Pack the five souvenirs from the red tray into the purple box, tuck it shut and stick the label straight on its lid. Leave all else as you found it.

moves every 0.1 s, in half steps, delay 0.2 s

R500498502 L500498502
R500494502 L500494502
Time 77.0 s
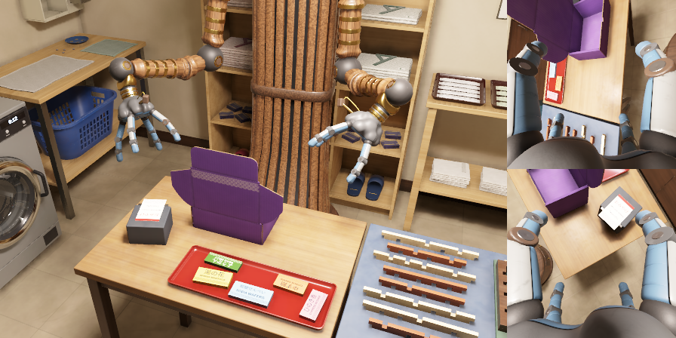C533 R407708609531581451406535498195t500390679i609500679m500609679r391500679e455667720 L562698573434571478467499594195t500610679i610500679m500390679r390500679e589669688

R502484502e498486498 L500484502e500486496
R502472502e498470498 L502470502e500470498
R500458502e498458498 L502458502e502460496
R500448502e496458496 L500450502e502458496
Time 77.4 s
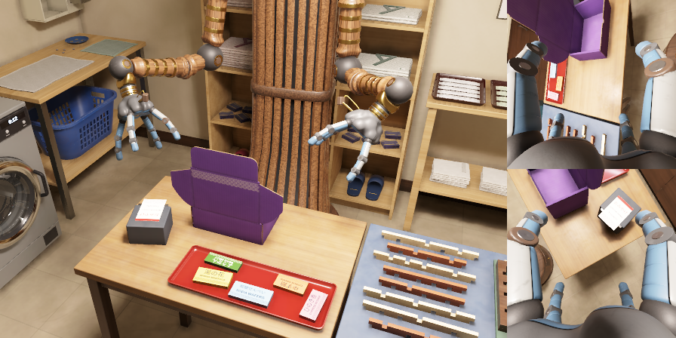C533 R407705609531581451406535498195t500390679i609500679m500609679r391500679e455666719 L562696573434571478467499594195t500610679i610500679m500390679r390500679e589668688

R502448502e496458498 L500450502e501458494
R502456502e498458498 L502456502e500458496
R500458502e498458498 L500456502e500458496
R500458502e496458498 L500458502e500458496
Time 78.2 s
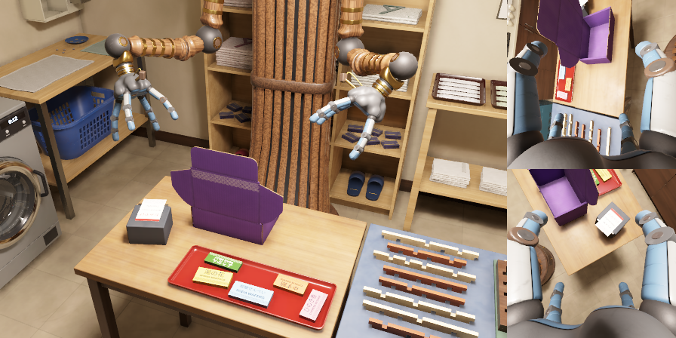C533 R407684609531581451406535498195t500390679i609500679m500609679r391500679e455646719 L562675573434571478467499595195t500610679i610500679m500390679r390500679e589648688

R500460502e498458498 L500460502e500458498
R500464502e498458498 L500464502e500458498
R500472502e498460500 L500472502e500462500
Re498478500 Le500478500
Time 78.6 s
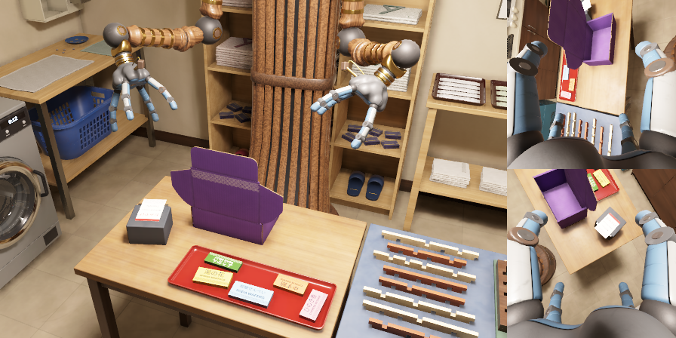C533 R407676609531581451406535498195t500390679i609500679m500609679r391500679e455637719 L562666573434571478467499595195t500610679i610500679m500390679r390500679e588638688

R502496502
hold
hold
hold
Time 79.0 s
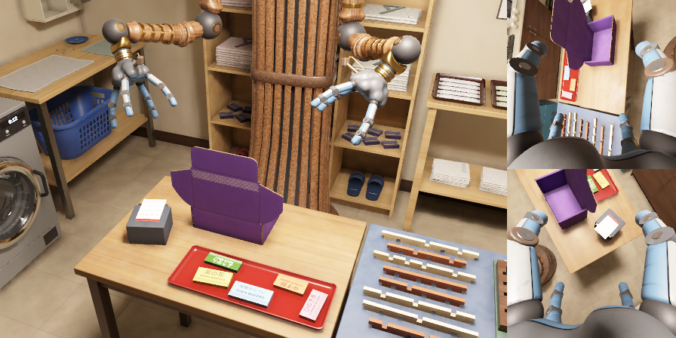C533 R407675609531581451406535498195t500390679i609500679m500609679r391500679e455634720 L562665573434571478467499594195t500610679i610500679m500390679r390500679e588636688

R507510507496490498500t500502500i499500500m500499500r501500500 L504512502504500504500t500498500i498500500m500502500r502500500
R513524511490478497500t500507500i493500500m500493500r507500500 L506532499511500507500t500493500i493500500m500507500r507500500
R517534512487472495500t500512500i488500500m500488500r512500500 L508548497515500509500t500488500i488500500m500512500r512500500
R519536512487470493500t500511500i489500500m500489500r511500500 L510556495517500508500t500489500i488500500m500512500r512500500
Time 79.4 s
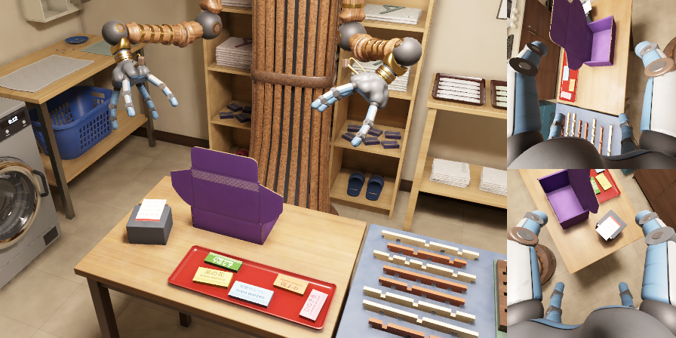C533 R408676610535580451407536492195t500392679i609500679m500609679r391500679e455634720 L562667572432571480467496594195t500609679i608500679m500392679r392500679e589636688

R521536512485470493500t500508500i489500500m500489500r511500500 L510560495519498510500t500492500i489500500m500511500r511500500
R519536512485472493500t500505500i489500500m500489500r511500500 L510560495519498510500t500495500i489500500m500511500r511500500
R519536514483472494500t500504500i489500500m500489500r511500500 L512560495519498510500t500495500i489500500m500511500r511500500
R519536514483472494500t500506500i489500500m500489500r511500500 L512558495519500508500t500494500i489500500m500511500r511500500
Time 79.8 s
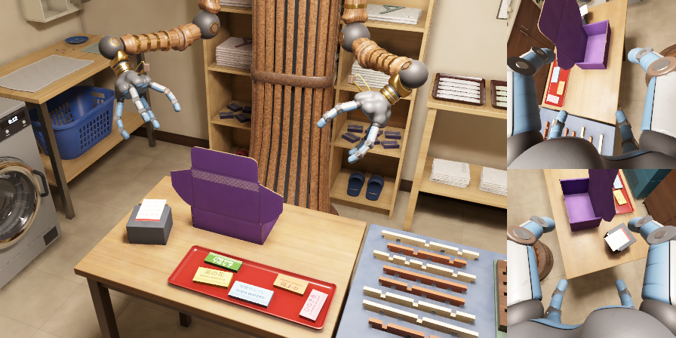C533 R413685612551572452414538465167t500405679i592500679m500592679r408500679e452634719 L564682571426567490468478592167t500595679i592500679m500408679r408500679e591635680

R517534512485476495500t500507500i490500500m500490500r510500500 L510546497515500507500t500493500i490500500m500510500r510500500
R515526509488480497500t500508500i496500500m500496500r504500500 L506534499510500503500t500492500i496500500m500504500r504500500
R509514507492488497500t500508500i496500500m500496500r504500500 L504518502506500501500t500491500i497500500m500503500r503500500
R505504506t500499500i497500500m500497500r503500500 L502506502t500501500i497500500m500503500r503500500
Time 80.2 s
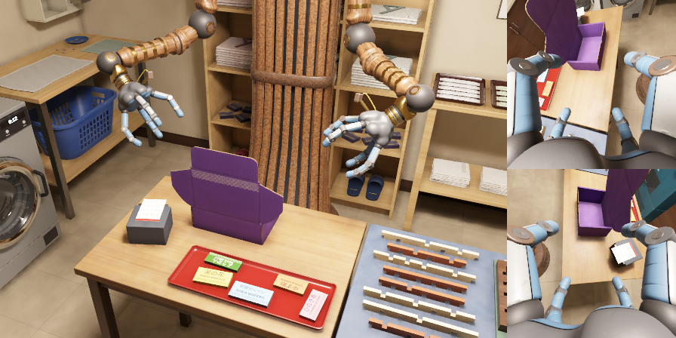C533 R417692614561565455423536447149t500412679i581500679m500581679r419500679e449633718 L566691570422563497470467589149t500588679i581500679m500419679r419500679e593633673

R500500504500498500500t500506500i484500499m500484499r516500499 Lt500494500i483500499m500517499r517500499
Rt500502500i499500500m500499500r501500500 Lt500498500i499500500m500501500r501500500
Rt500505500i497500500m500497500r503500500 Lt500494500i496500500m500504500r504500500
Ri507500500m500508500r492500500 Lt500499500i508500500m500492500r492500500
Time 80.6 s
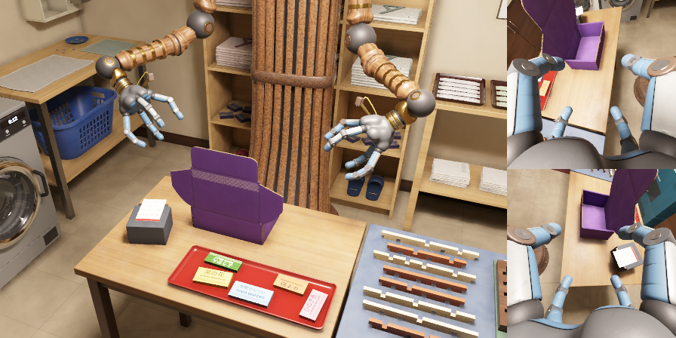C533 R418693615564563456426535443135t500418679i573500679m500573679r427500679e448633717 L566693570422563499470465589134t500582679i572500679m500428679r428500679e593633671

hold
Ri504500500m500504500r496500500
L500496502
R502496504 L500496504
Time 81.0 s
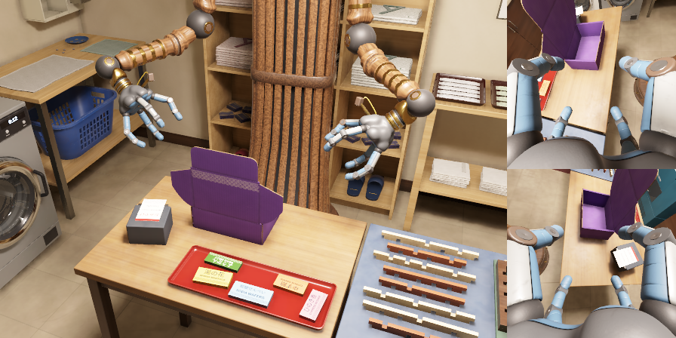C533 R418693615564563456426535443138t500421679i578500679m500578679r422500679e448632717 L566693570422563499470465589138t500579679i578500679m500422679r422500679e593633671

hold
hold
hold
B502500500
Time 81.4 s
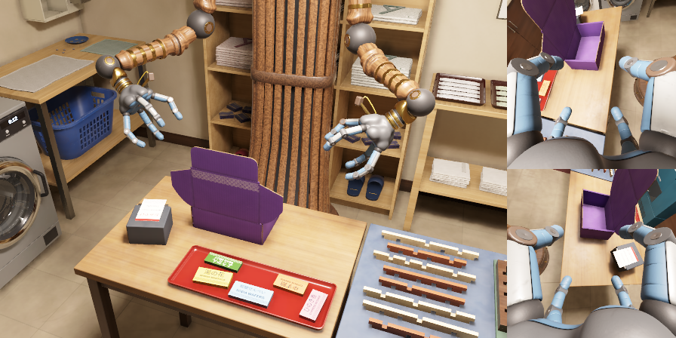C533 R418693615564563456426535443139t500421679i578500679m500579679r421500679e448633717 L566693570422563498470465589138t500579679i578500679m500422679r421500679e593633671

B507501499
B514503497
B521505495
B527506494
B534507494
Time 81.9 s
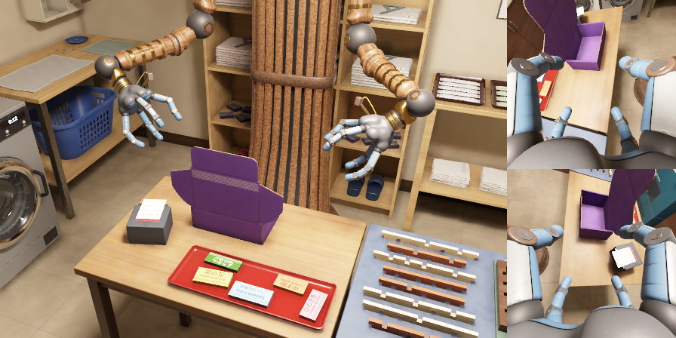C533 R417693613564563455426535443139t500421679i578500679m500579679r421500679e447632714 L565693568422563499470465589138t500579679i578500679m500422679r421500679e593633668

B539508493
B543509491
B545509490
B548509491
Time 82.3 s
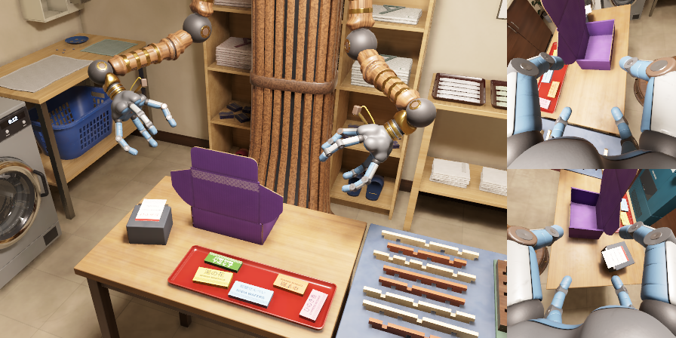C533 R414693600563563454425535445139t500421679i578500679m500579679r421500679e445632701 L560693552422563500472465589138t500579679i578500679m500422679r421500679e590633652

B549509491
B548510490
B547510490
B545509491
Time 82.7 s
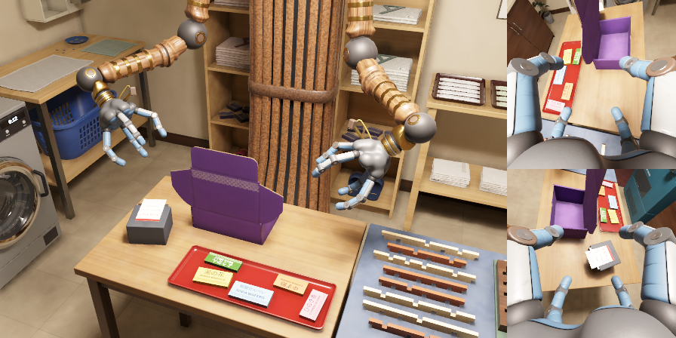C533 R407693583562563452423535447139t500421679i578500679m500579679r421500679e443633683 L553693531422563502474465590138t500579679i578500679m500421679r421500679e586633630

B541508492
B537507493
B532507494
B525505495
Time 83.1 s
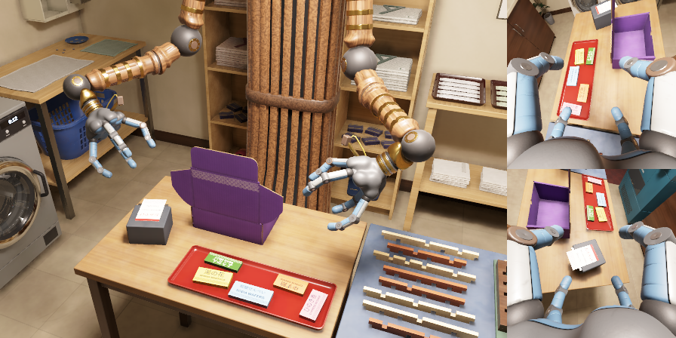C533 R401693566560563451422535449139t500421679i578500679m500579679r421500679e439633666 L545693510422563505477465591138t500579679i579500679m500421679r421500679e581633609

B518504496
B512502497
hold
hold
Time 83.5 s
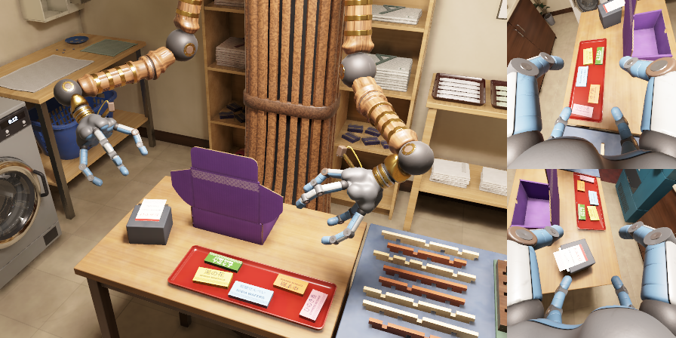C533 R397693556559563450421535450139t500421679i578500679m500579679r421500679e437633655 L540693498423563506479465591138t500579679i579500679m500421679r421500679e577633595

hold
R500502502 L500502502 B501500500
R500516498e493514495 L500516498e500514492
R500530498e495530497 L499530496e501530494
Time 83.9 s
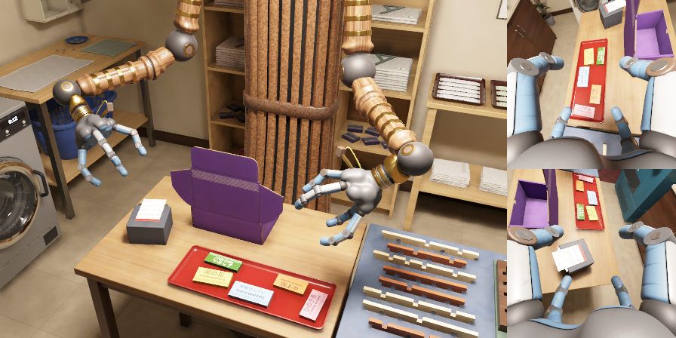C533 R397693557559563450421535450139t500421679i578500679m500579679r421500679e437633655 L540693498422563506479465591138t500579679i579500679m500421679r421500679e577633595

R500532500e498536498 L500532500e499536496
R500518502e498522498 L503518504e500522498
hold
L503498504
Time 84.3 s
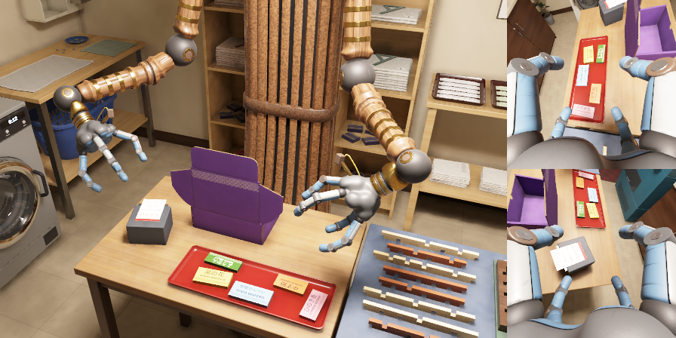C533 R397699556559563450421535451139t500421679i578500679m500579679r421500679e437638654 L539698497423563506479465591138t500579679i579500679m500421679r421500679e577638594

hold
hold
hold
L487506498491510498500t500495499i495500500m500505500r505500500
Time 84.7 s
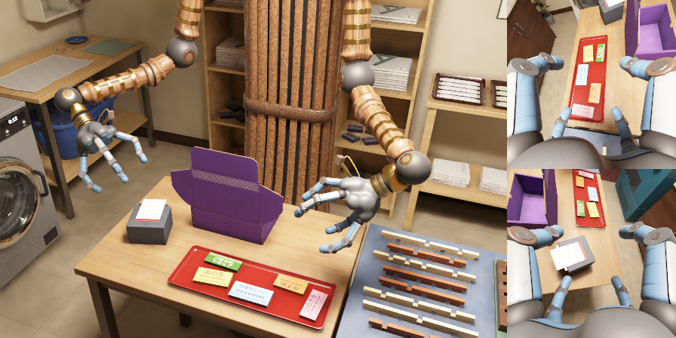C533 R397699556559563450421535450139t500421679i578500679m500579679r421500679e437639654 L540699497422563506479465591138t500579679i579500679m500421679r421500679e577639594

L477512496482520493500t500489499i489500500m500511500r511500500
L470516494478524490500t500488500i488500500m500512500r512500500
L468516494476526490500t500489500i488500500m500512500r512500500
L466516494476528490500t500499500i497500500m500503500r503500500
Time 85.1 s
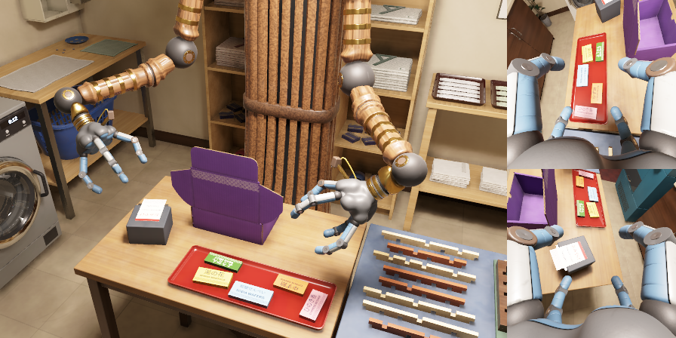C533 R397699556559563450421535450139t500421679i578500679m500579679r421500679e437639654 L537701496424565508485471595129t500574679i575500679m500426679r425500679e576639593

L466518494476528490500t500495499i492500499m500508499r508500499
L466518494476526490500t500496500i496500500m500504500r504500500
L468518494476526490500t500497500i496500500m500504500r504500500
L466516494476526490500t500493500i490500499m500510499r510500499
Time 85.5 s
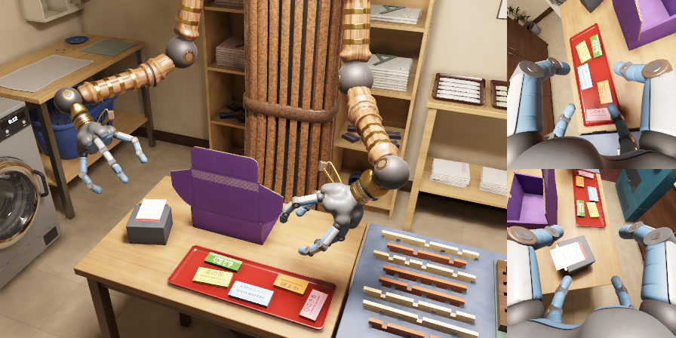C533 R397699556559563450421535450139t500421679i578500679m500579679r421500679e437639654 L530705495431572511504489599112t500566678i565500679m500435679r435500679e575638590

L464518495476528490500t500499500i499500500m500501500r501500500
L462522493476528490500t500495499i494500499m500506499r506500499
L460522492476526490500t500502501i505500501m500495501r495500501
L458524492476526490500i504500501m500496501r496500501
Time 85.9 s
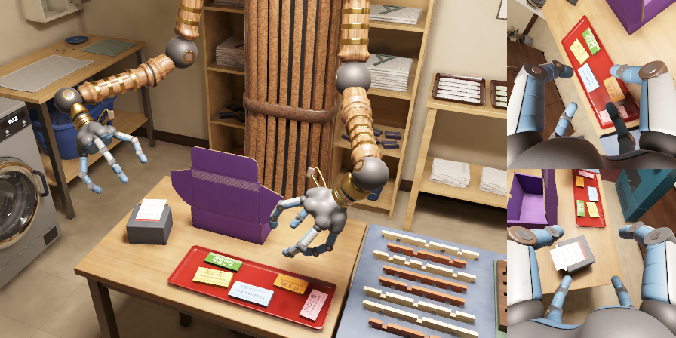C533 R397699556559563450421535450139t500421679i578500679m500579679r421500679e437639654 L522710493439579510525507597096t500559678i557500678m500443678r443500678e573637589

L453526491476528490500
L445530488478528490500t500501500
L436536486478528490500
L426542484480528490500
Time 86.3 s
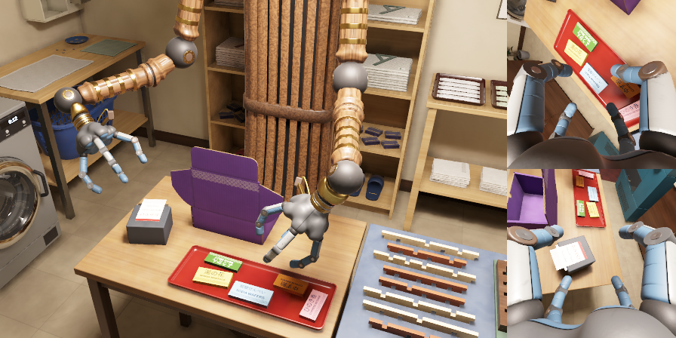C533 R397699556559563450421535450139t500421679i578500679m500579679r421500679e437639654 L511717490448585508548522585102t500561679i561500679m500439679r439500679e569636584

L419548483482528491500
L423544482484524493500
L438536488489518494500
L466518494493510495500
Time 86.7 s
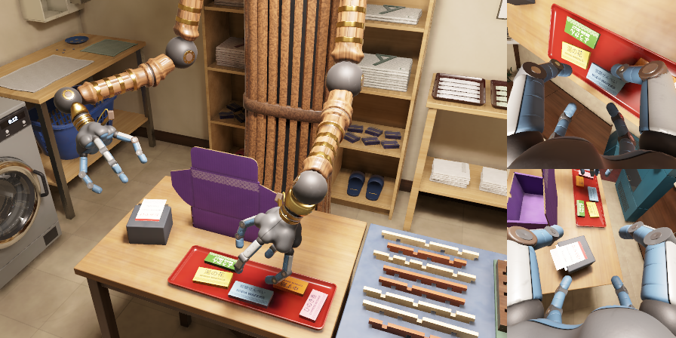C533 R397699556559563450421535451139t500421679i578500679m500579679r421500679e437639654 L497726487455589506565528570103t500561679i561500679m500439679r439500679e564632576

L490504500
L500498502
hold
hold
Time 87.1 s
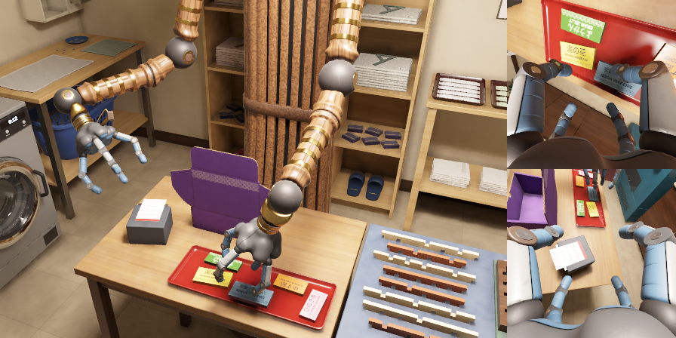C533 R396699556559563450421535450139t500421679i578500679m500579679r421500679e437639655 L488731484459591506573529562103t500561679i561500679m500439679r439500679e559628569

hold
L505520505
L510540510
L510546510
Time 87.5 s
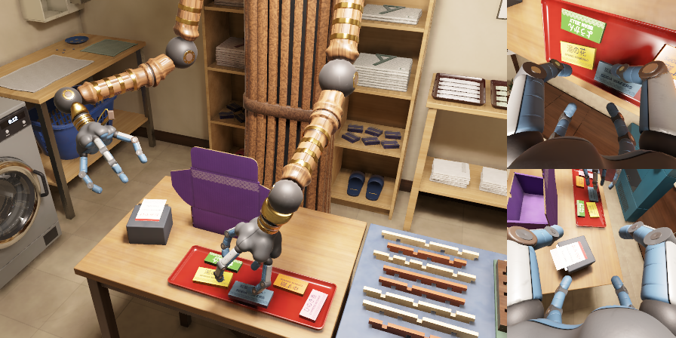C533 R397699556559563450421535450139t500421679i578500679m500579679r421500679e437639655 L488731484458591505572529563103t500561679i561500679m500439679r439500679e559628569

L509540504498500500500
L505528503
L503516506
L503506507
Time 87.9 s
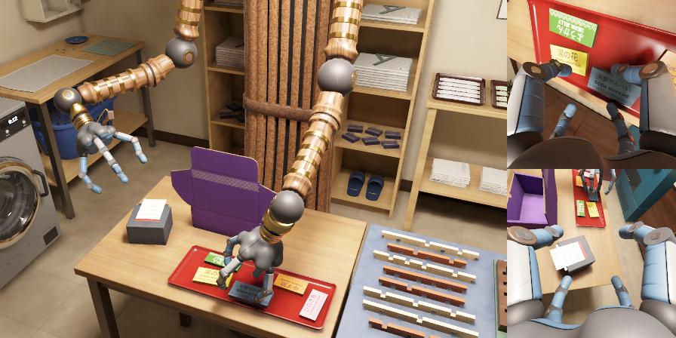C533 R397699556559563450421535450139t500421679i578500679m500579679r421500679e437639655 L490741486458591505572530563103t500561679i561500679m500439679r439500679e557626566

L506500511
L507498515
L507500515
L503500507
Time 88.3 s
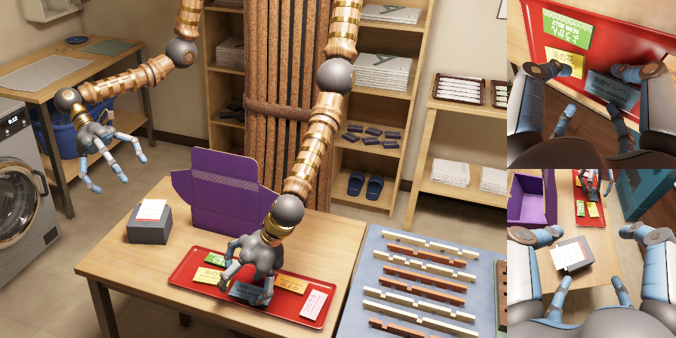C533 R397699556559563450421535450139t500421679i578500679m500579679r421500679e437639655 L490743487458591505572530562103t500561679i561500679m500439679r439500679e557627566

L500502498
L499506494
L499510496
L502506500
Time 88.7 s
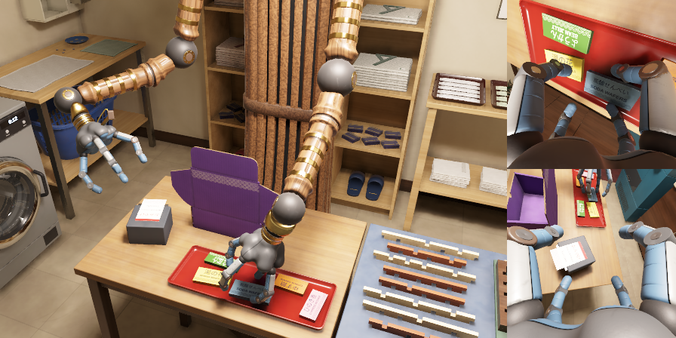C533 R397699556559563450421535450139t500421679i578500679m500579679r421500679e437639655 L490744488458591505572530562103t500561679i561500679m500439679r439499679e557627567

hold
L502498502
hold
hold
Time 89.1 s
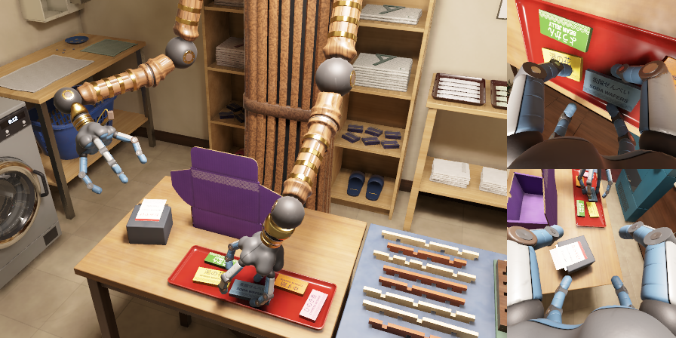C533 R397699556559563450421535450139t500421679i578500679m500579679r421500679e437639655 L490745487459591505572529563103t500561679i561500679m500439679r439500679e556626565

hold
hold
Le487494494
Lt500499500i499500500m500501500r501500500
L503500504t500494500i494500500m500506500r506500500
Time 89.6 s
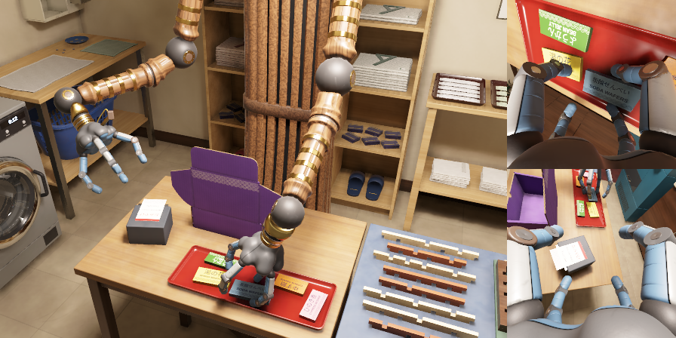C533 R397699556559563450421535450139t500421679i578500679m500579679r421500679e437639655 L490745487458591505572529563103t500561679i561500679m500439679r439500679e556626565

Lt500488500i488500500m500512500r512500500
L506500501t500488500i488500500m500512500r512500500
L506500501t500488500i488500500m500512500r512500500
L508500500t500499499i498500499m500502499r503501499
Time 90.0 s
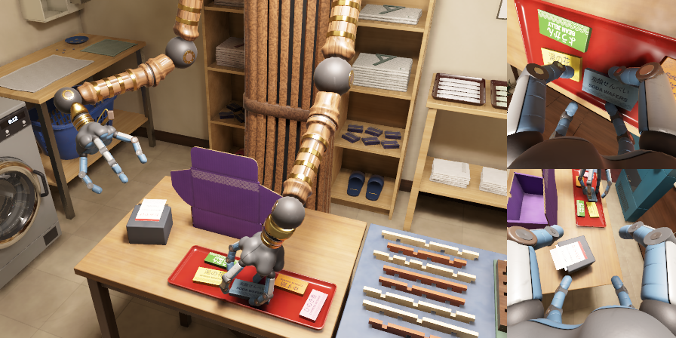C533 R397699556559563450421535450139t500421679i578500679m500579679r421500679e437639655 L490745487458591505572530562087t500553679i554500679m500446679r446500679e555625565

Lt500497498i495500498m500505498r508503497
L507500503t500494497i491500496m500509496r513504495
Lt500491497i490500496m500510496
L502478502t500489497i490500497m500510497r515504496
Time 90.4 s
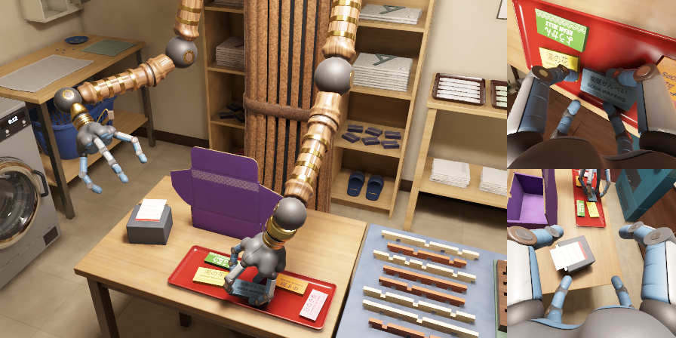C533 R397699556559563450421535450139t500421679i578500679m500579679r421500679e437639655 L492746487458591505572530563074t500549678i544500677m500456677r451498678e555625565

L502446502r514506497
L514430508500498500500t500490498r513508497
L532432518500492498500
L546438526498488498500r513505496
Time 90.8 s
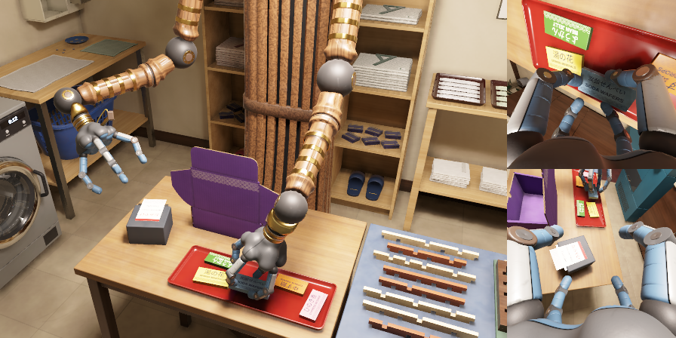C533 R397700556559563450421535450139t500421679i578500679m500579679r421500679e437639655 L492739487458591505572530563063t500547678i535500674m500465674r454495678e557628569

L566452534497484496500
L584464543497480496500
L593470547495478495500
L593470549495478495500
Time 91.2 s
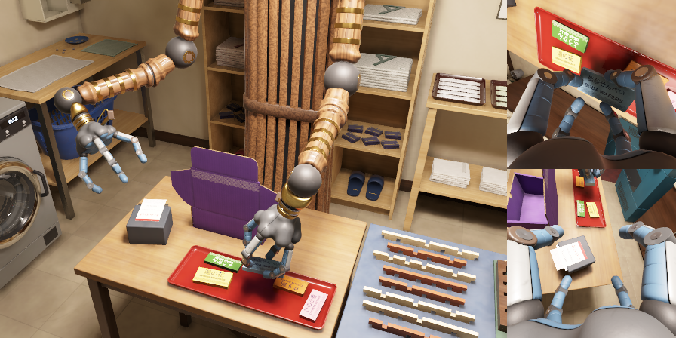C533 R397699556559563450421535450139t500421679i578500679m500579679r421500679e437639655 L504727492461592499566529569061t500546678i534500674m500466674r455493677e565636587

L592470551497476494500
L590472554497474494500
L585472561497472494500
L579472570499470494500
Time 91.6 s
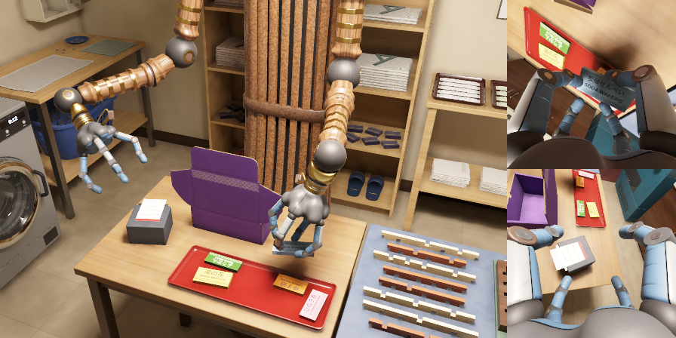C533 R397699556559563450421535450139t500421679i578500679m500579679r421500679e437639654 L526719504466593487552530580061t500546678i534500674m500466674r456492677e571642615

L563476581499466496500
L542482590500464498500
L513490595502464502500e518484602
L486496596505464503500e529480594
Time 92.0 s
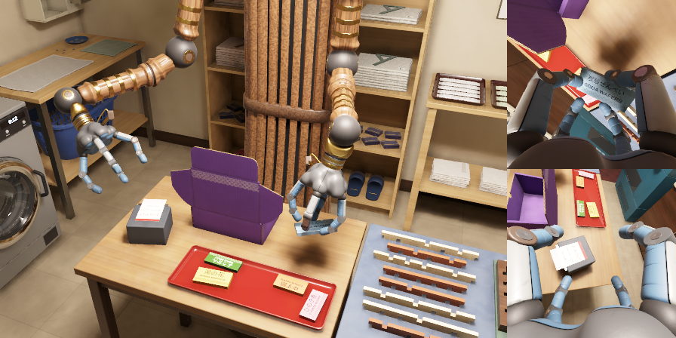C533 R397699556559563450421535450139t500421679i578500679m500579679r421500679e437639654 L539714518472594480534530589061t500546678i534500674m500466674r456492677e572641632

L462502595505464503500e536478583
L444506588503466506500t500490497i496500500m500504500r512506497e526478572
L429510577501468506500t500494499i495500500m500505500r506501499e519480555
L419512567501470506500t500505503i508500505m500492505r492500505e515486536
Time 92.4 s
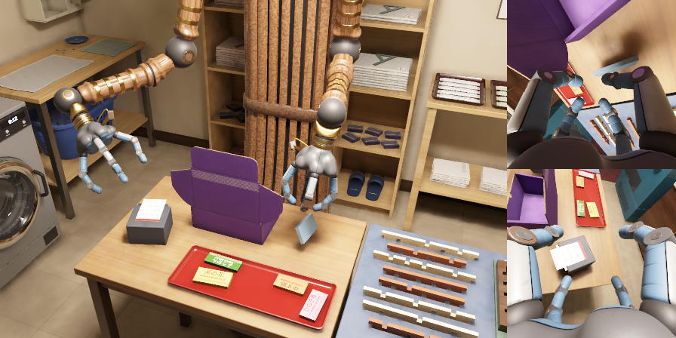C533 R397699556559563450421535450139t500421679i578500679m500579679r421500679e436639654 L534714538476594475508528596053t500538676i534500674m500466674r465499674e578637654

L421512552499474504500e504492520
L454508527r490500504
L487502509500496502500t500502501
hold
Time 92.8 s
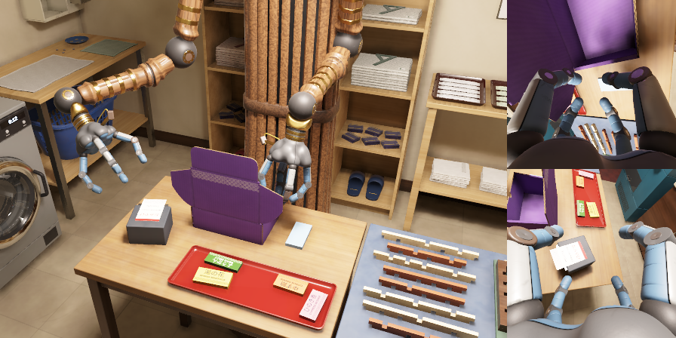C533 R397699556559563450421535450139t500421679i578500679m500579679r421500679e436639654 L518716551479593470487528595061t500541678i540500678m500461678r461500678e580634663

Li501500500m500499500
L502498502500500500500
hold
hold
